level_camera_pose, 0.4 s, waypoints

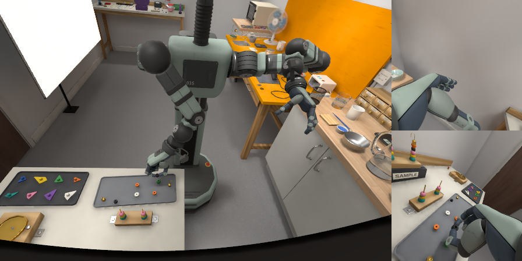R -92 608 384, 4 95 -30, -99 0 -14, 3, tips 15 27 90, 15 49 92, 6 37 56, -8 35 50. L 328 331 428, -57 51 -64, -77 -8 63, 81, tips 13 10 103, 18 -89 104, 3 -89 105, -11 -90 102. Base. Camera 682, 6 68 73, 100 -9 0
R477652346504595470401500486003t500500500i500500500m500500500r500500500 L582583357443551436423492563081t500500500i500500500m500500500r500500500 B500500500

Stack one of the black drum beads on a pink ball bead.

R457647320513595473410500457000t500502499i500497498m500500501r500501499 L582583357443552436422492563081
